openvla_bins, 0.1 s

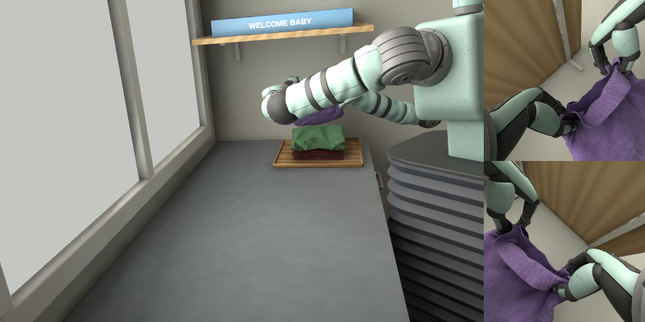R 322 -248 1531, 7 27 96, -6 -96 27, 2, tips 12 28 104, 18 43 103, 4 41 107. L 204 -246 1556, 39 27 88, -17 96 -21, 1, tips 15 -29 105, 18 -43 106, 4 -41 105. Base. Camera 1290, -9 -94 -32

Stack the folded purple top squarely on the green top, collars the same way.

129 129 131 128 128 128 2 128 128 128 128 128 128 128 128 128 129 129 132 127 128 128 0 128 128 128 128 128 128 128 128 128 128 128 128
